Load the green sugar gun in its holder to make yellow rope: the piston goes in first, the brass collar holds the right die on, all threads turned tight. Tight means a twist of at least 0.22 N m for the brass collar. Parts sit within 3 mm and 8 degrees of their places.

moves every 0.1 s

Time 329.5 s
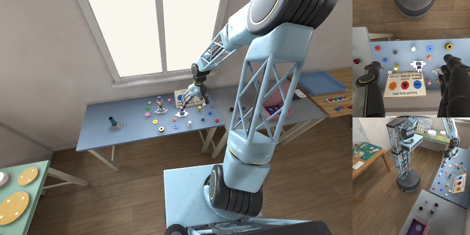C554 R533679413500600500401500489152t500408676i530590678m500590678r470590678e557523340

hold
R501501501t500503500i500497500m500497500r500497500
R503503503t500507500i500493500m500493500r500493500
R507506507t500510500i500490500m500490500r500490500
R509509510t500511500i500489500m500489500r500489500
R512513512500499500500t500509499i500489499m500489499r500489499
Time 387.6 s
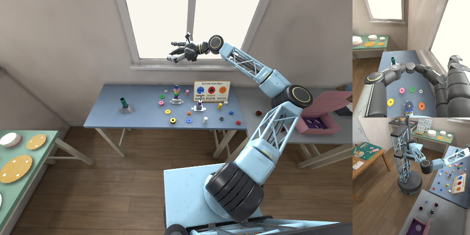C554 R492615456409534522523498597020t500475675i530603673m500519677r470595676e635616357

R501500500 B505500544
B504500538
B503500531
R501500501 B502500524
B501500517
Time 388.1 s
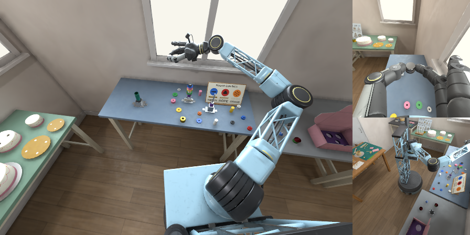C554 R493615456409534522523498597020t500475675i530603673m500519677r470595676e634616358

R502499500500501500500t500509498i500505497m500483493 B501500509
hold
hold
hold
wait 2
R499501500
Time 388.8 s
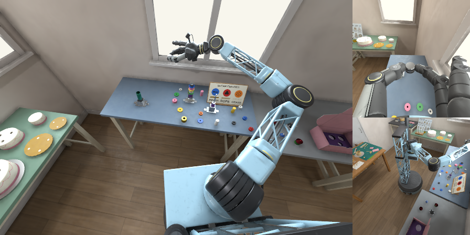C554 R493615456409534523524498597020t500474676i530608671m500518676r470595676e633616359

R496503499500499500500
R492506497500498500500e497500503
R488510495500497500500e495499505
R483513494500496500500e493497506
R479516492500494500500e490499509
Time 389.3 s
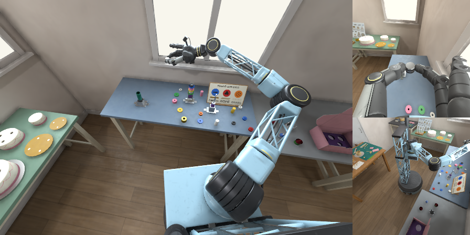C554 R488619455408534519520498598020t500474676i530608670m500518676r470595676e631616361

R476519491500493500500e488497510
R474520490500493500500e487497511
R472523488500493500500e485495512
R469525487500492500500e483493513
R468527486500492500500e481493514
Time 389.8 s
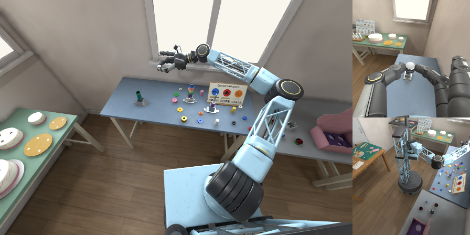C554 R474630449406534507506498600020t500474676i530608670m500518676r470595676e624613367

R468527485500492500500e479492515
R469527484500492500500e479490514
R470527485500492500500e475486515
R470525486500493500500m500485494e475486514
R471524488500493499500e474484513
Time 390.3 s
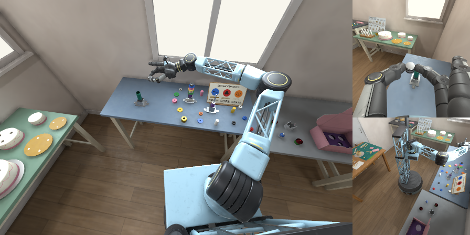C554 R457644441406534493492498600020t500474676i530608670m500518676r470595676e612608374

R473523490500494499500e471480513
R475521492500495500500e470479512
R477519493500497500500e472480510
R479517496500498500500e471480509
R480515498500498500500e470478508
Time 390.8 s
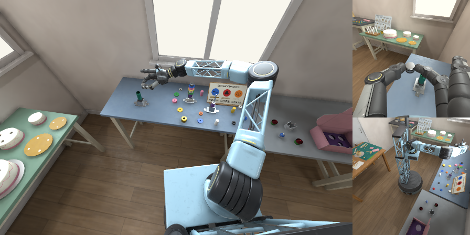C554 R444655436407534485484498599020t500474676i530608670m500518676r470595676e597599381

R481514501e469478507
R483511503e469479506
R485509505e469478504
R485507506500501499500e469478503
R486505508501502499500e469479502
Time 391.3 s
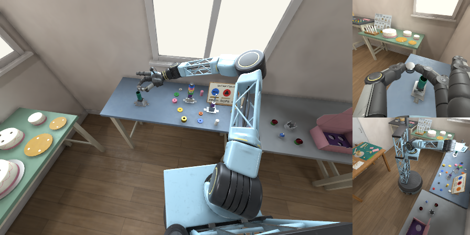C554 R435661438407534484483499598020t500474676i530608670m500518676r470595676e580588384

R488503510e470480501
R489501511500502500500e470481500
R489499512500503500500e470481499
R490498512500503500500e471483498
R491497512500503500500e473485498
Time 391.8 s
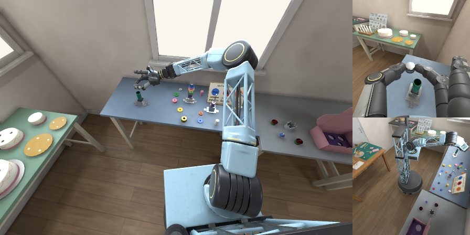C554 R429662444407534488486499599020t500474676i530608670m500518676r470595676e565579384

R493496512500503500500e476486497
R494495511e478488497
R495494511501502500500e481489497
R495495510501503500500e483490497
R495495508e485492497
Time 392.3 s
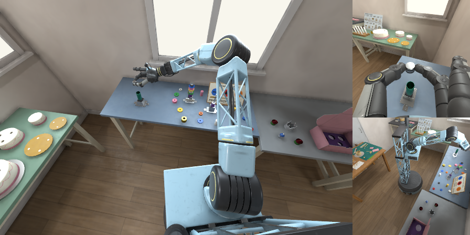C554 R426660450406534492491498600020t500474676i530608670m500518676r470595676e553573383

R497495507500502500500e488493497
R497496506e490495498
R498497505e493497499
R499497503500501500500e495498499
hold
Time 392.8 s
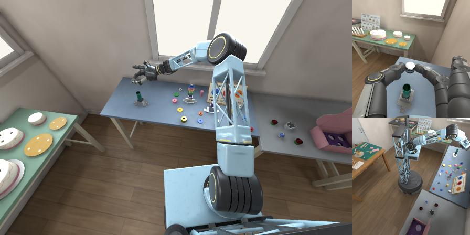C554 R424658453406534494493498600020t500474676i530608670m500518676r470595676e549570382

R500499500
hold
R500500500
hold
R500502500
R500508499
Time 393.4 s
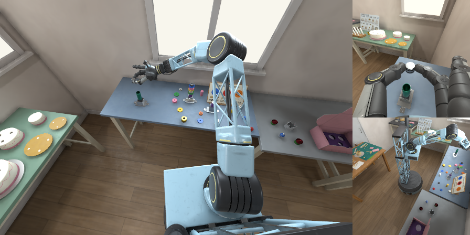C554 R424658454406534494493498600020t500474676i530608670m500518676r470595676e548570382

R500515498499500500500
R499523497
R499528497499500500500t500511496m500486494
R499527497498500499500
R500521498
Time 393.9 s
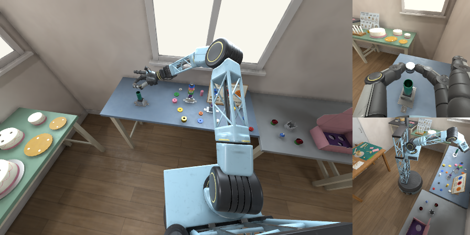C554 R424670452406534493493500600020t500475676i530608670m500518676r470595676e548577385

R500514498
R500509499499500500500
hold
hold
hold
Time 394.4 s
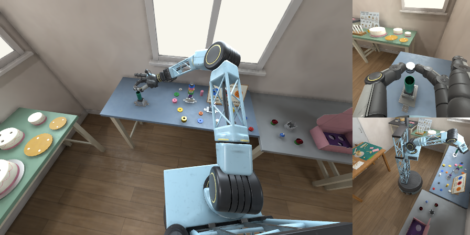C554 R424674452406534493493502600020t500475676i530608670m500518676r470595676e548580386

hold
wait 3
R499499499
hold
hold
hold
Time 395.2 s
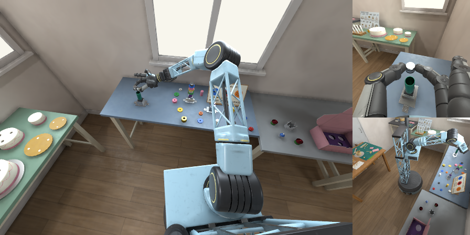C554 R424674451406534493493502600020t500475676i530608670m500518676r470595676e548580386

R504508500
R507517500501500500500
R507523500
R504522500
R501518500
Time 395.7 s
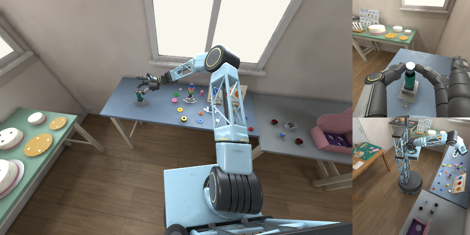C554 R426682451406534493493501600020t500475676i530608670m500518676r470595676e549586388

R500513500
hold
R500502499
hold
hold
Rt500505499m500493498
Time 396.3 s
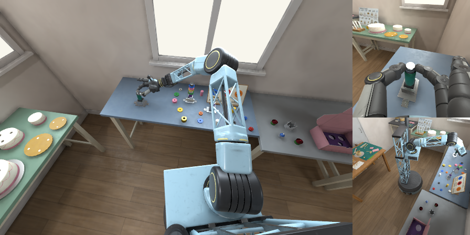C554 R426685451406534493493501600020t500475676i530608670m500518676r470595676e550588389

Rt500499500m500499500
Rm500501500
hold
Rt500499500m500501500
hold
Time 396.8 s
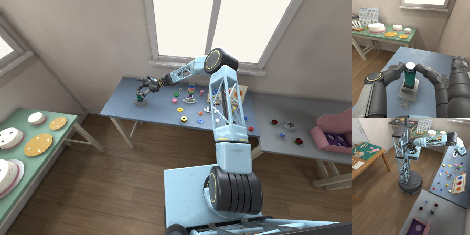C554 R426685451406535493493501600024t500473676i530608670m500520677r470595676e549588389

Rt500496500i500501499m500504500r500502499
Ri500508494m500506501r500515492
Ri500511492m500507501r500517491
Ri500511492r500520488
Ri500507495r500516489
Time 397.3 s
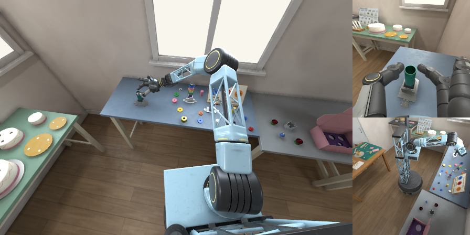C554 R426685451406535493493501600034t500470676i530615665m500527678r470611668e549588389

Ri500505496m500502500r500513490
R500499500t500498500i500505495m500503500r500508493
R500497500i500506495r500505496
R500493500t500497500i500505496m500503500
R500488500t500496500m500504500
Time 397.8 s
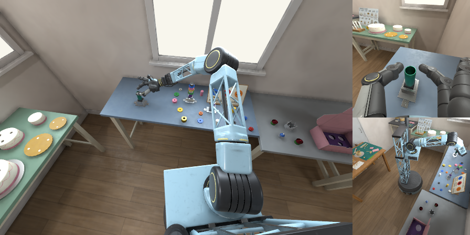C554 R426684451406535493493501600039t500468676i530621661m500530678r470624657e550587388

R500481500t500497500i500504496m500503500
R500475500
R500473500i500504497e498479492
R501476499i500505496
R500481499i500504496
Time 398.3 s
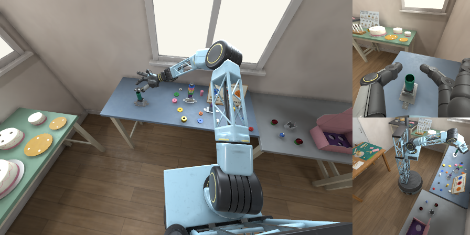C554 R426672452406535493493501600045t500465676i530624658m500533678r470625657e549578385

R500487500i500501499
R500492500
R500497500i500502498
R500499500
hold
hold
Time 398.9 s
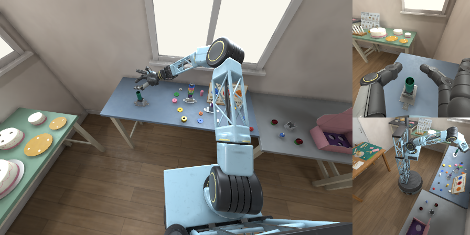C554 R426669451406535493493501600045t500465676i530623659m500533678r470625657e550576384

Rt500497501i500501499m500503501r500498501
Rt500483505i500493505m500517504r500491508
Rt500462505i500486511m500531504r500479515
Rt500449500i500478514m500548500r500471518
Ri500476512m500543496r500473515
Rr500484507
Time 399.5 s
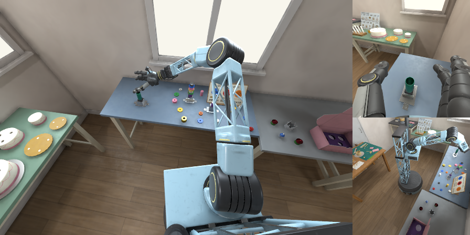C554 R426669451406535493493501600133t500421680i530600674m500578681r470596676e549576384

Rt500486496m500513497
hold
Rt500495498
R504497499t500501499i500496500m500495500r500496500
R511491499t500506499i500492500m500492500r500493500
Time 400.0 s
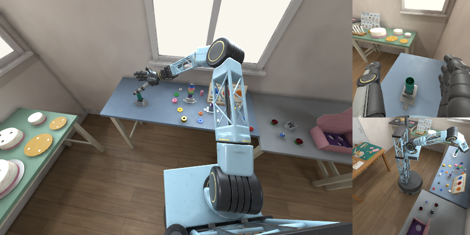C554 R426668451406535493493501600152t500409677i530590678m500590678r470590678e550575384

R524487497t500509499i500490500m500489500r500490500
R540488495t500510499i500489500m500490499r500490499
R551492494500500497500t500509500i500490500m500490500r500489500
R556494493501499492500t500508500i500489500m500490500r500489500
R555495492501499485500t500507500i500489500m500489500r500489500e510461476
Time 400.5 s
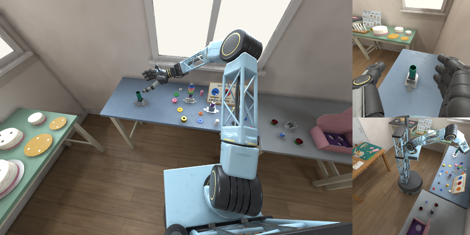C554 R447664449408539494493501600128t500422676i530573678m500573678r470574678e561565377

R555496492501499478500t500507500i500489500m500488500r500489500e506457472
R555497492502499473500t500507500i500489500m500489500r500489500e496456470
R556498493503498471500t500508499i500488500m500489500r500489500
R555497493503496470500t500508499i500488500m500489500r500488500
R554497493503492470500t500509499i500488500m500488500r500488500
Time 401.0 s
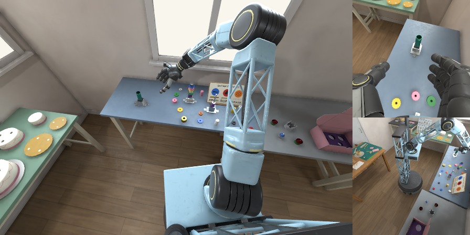C554 R477663445434575494491500600101t500432676i530556678m500557678r470557678e557543362

R554497493504488470500t500509500i500488500m500488500r500488500
R554498493506483471500t500510500i500489500m500488500r500488500
R554498493508480471500t500511500i500495500m500495500r500495500
R554499493510478471500t500511500i500496500m500495500r500495500
R555499492510477474500t500510500
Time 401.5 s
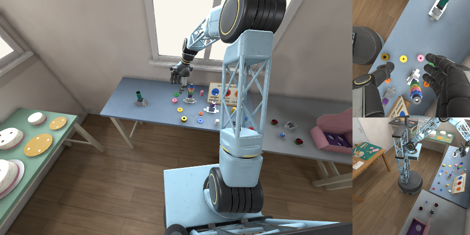C554 R506663440480598493462499593075t500445676i530544678m500544678r470544678e544532351

R555499492509477480500t500511500i500498500
R557499493507477488500t500502500i500498500m500498500r500498500
R558500493503477494500t500505500i500496500m500496500r500496500
R559500492501477497500t500502500i500499500m500500499r500499500
R557501492500477499500t500502500m500500499
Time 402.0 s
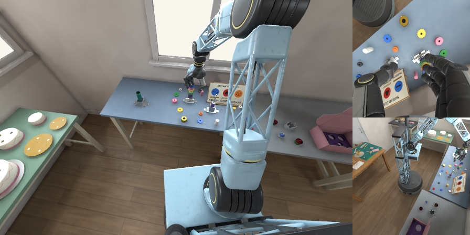C554 R536663436499600500428499569063t500453676i530540678m500540678r470540678e550525344

R557500492500477500500t500503500m500502500
R558501493500478500500r500501500
R558500493500478500500
R557500493500478500500
R557500492500478500500
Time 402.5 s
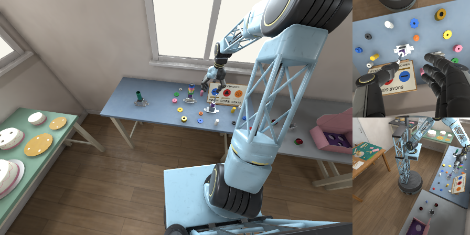C554 R566663432499600500406499534063t500456676i530541678m500542678r470541678e567525339

R557501492500478500500
R557502493500478500500
R557503493500478501500
R556508493500478501500
R555515493500477500500
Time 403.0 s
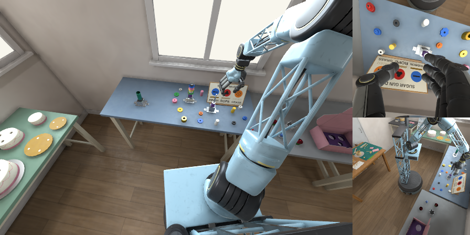C554 R596665428497600500400497494062t500456676i530541678m500542678r470541678e585527336

R549526494500477500500
R543536495500478500500
R533544495500478501500
R523548497500478501500
R514546498500480500500
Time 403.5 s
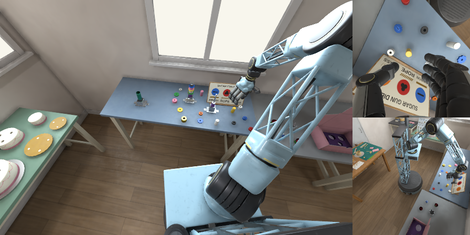C554 R616684426496600498411495454062t500456676i530541678m500542678r470541678e604540340

R507540499500483500500
R502530500500487500500
R501520499500492500500
R500511500500496499500
hold
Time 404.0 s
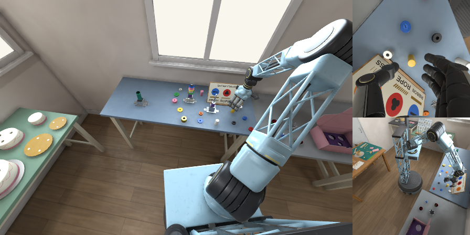C554 R618699425496600497423495437062t500456676i530541678m500542678r470541678e610549345

hold
R500500499
hold
hold
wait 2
R498506500t500502500i500498500m500498500r500498500
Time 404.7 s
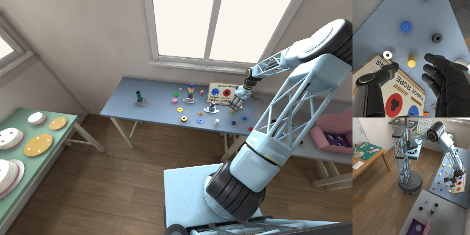C554 R618699425496600497423495437062t500456676i530541678m500542678r470541678e609549345

R497512501t500505500i500495500m500495500r500495500
R497516501
R499515500t500505500i500495500m500495500r500495500
R500512500501500501500t500505500i500495500m500495500r500495500
R501509500t500501500i500499500m500499500r500499500
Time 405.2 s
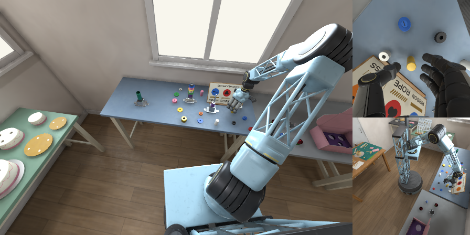C554 R617706426496600497423495437052t500461676i530535678m500536678r470536678e611553348

R501505499t500504499i500498499m500498499r500498499
Rt500502500i500498500m500499500r500498500
Ri500499500r500498500
Rt500506499i500497500m500497500r500497500
Rt500501500i500499500m500499500r500499500
Rt500502500i500499500m500499500r500499500
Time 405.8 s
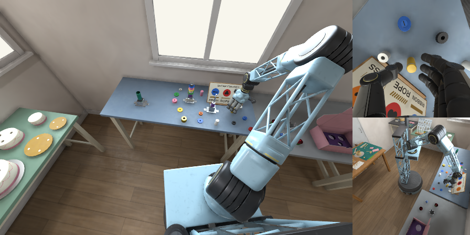C554 R617707425495600497423495437044t500466676i530532678m500533678r470532678e611554348

Rt500499500r500501500
hold
Rt500501500i500499500m500499500r500498500
Rt500500501i500500501m500500501r500499500
R501500500t500503500i500499500m500499500r500498500
Rt500501500i500499500m500499500
Rt500504500i500495500m500495500r500496500
Rt500507500i500492500m500492500r500492500
Rt500510500i500489500m500489500r500490500
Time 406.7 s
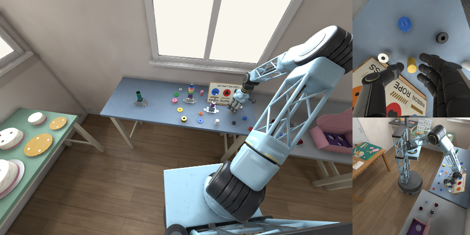C554 R618707425495600497423495437034t500471676i530527678m500528678r470527678e611554348

Rt500505500i500494500m500495500r500495500
Rt500505500i500495500m500495500r500495500
Ri500499500m500498500r500499500
Rt500505498i500497499m500497499r500497499
Rt500508497i500496498m500495498r500496498
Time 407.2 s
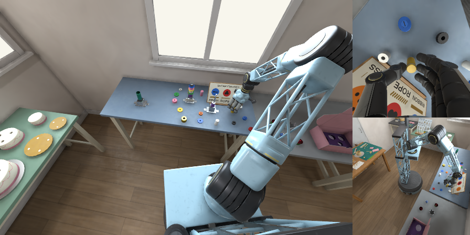C554 R618707425495600497423495437024t500476676i530521678m500523679r470521678e611554348

R500498500r500496499
R500490500t500507498i500497499m500494498
R500479499m500493498
R498463499m500492498
R497451500i500499500r500499500
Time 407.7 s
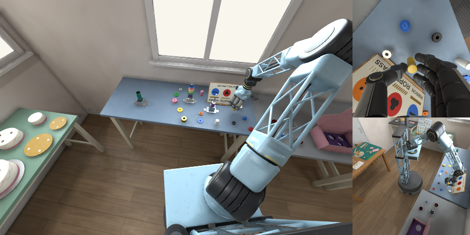C554 R617696425496600498423495437022t500479675i530517676m500524678r470517677e610549344

R495444501
R493444501m500491498
R489444501
R484445502
R477448503
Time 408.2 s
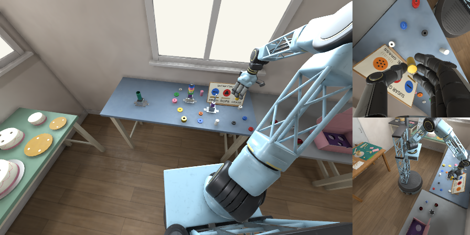C554 R612667426496600498423495437022t500479675i530516676m500524679r470517677e602534333

R471452504
R463459505
R456467506
R449480507
R445491508
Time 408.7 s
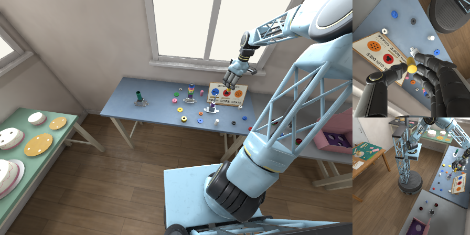C554 R590650429496600497423495437022t500479675i530516676m500524679r470516677e589525329

R443499508
R443502508
R443503508
R443503507
R443503507
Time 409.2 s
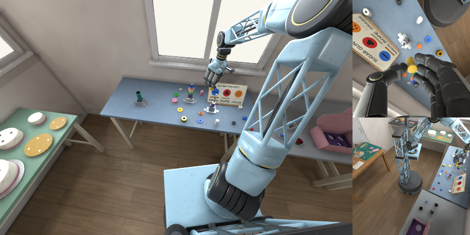C554 R559651433496600497423495437022t500479675i530516676m500524679r470516677e578524335

R443503507
R443503508
R443503508t500505499i500499500m500490497r500499500
R444503508
R444503507
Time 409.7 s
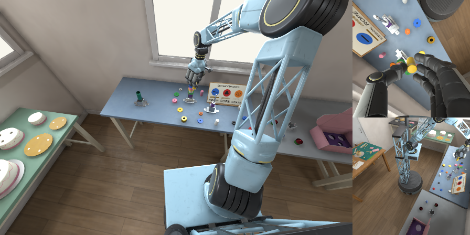C554 R530653437496600497423495437022t500478675i530516676m500523679r470516677e567527343

R443503507
R443502508
R443502508
R444503508
R443503507
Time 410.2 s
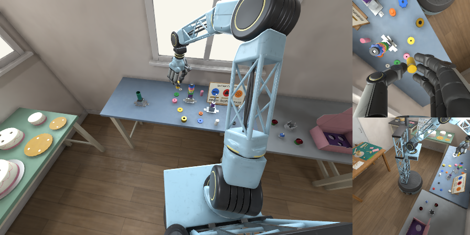C554 R500654442496600497423495437022t500478675i530515676m500523679r470516677e554532352

R443503507
R443503507
R444503508
R444503507
R443503507
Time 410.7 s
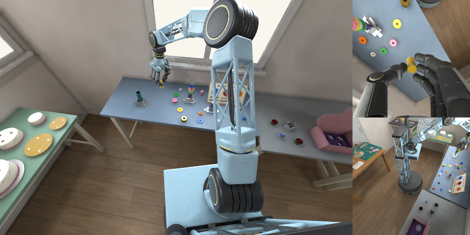C554 R470656446496600497423495437022t500478675i530515676m500523679r470516677e538541361

R443503507
R443503508
R444503507
R444504507
R445506507
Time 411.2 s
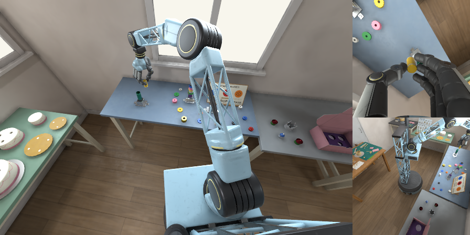C554 R440658450496600496423495437022t500478675i530515676m500523679r470516677e518554368

R448507507
R457509506
R466509504
R479510503
R489509502
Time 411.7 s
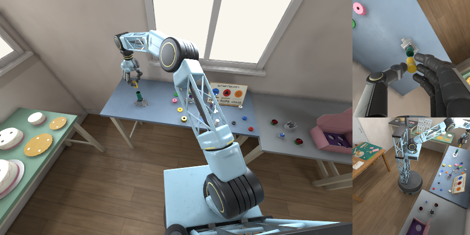C554 R422663452496600497423495437022t500478675i530515676m500523679r470516677e502568371

R496505500
hold
hold
hold
hold
R504506498500500501500m500489496
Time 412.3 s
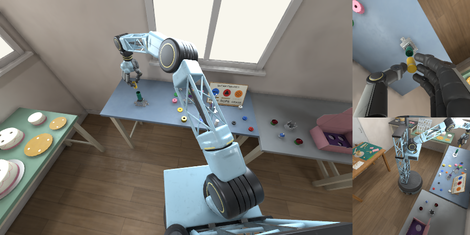C554 R421664452496600497423495437022t500478675i530515676m500523679r470516677e501569372

R507512497500500502500
R508517497500500503500
R505518497
R503518498499500501500
R501515500
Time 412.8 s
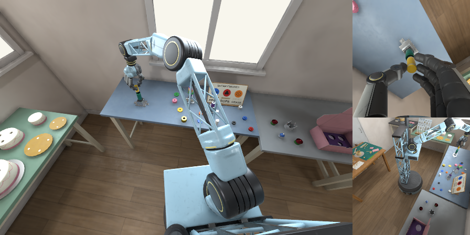C554 R424671451493600497423492437021t500478676i530515676m500523678r470516677e505569373

R501512501500500501500
R500508500
hold
R500502499
hold
hold
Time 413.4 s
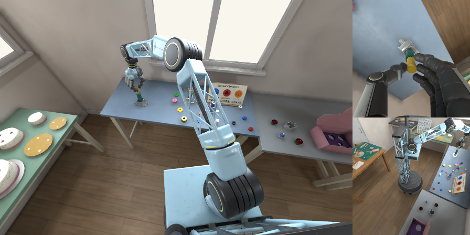C554 R424675451492600497423492437021t500478676i530515676m500523678r470516677e506570374

R500502500t500503499m500495499
Rt500499500m500499500
Ri500501500m500501500r500501500
Rt500499500
Rt500499500i500502500m500501500r500502500
Rt500499500i500502500m500501500r500502500
Rt500495500i500506500m500505500r500506500
Rt500492500i500509501m500506500r500509501
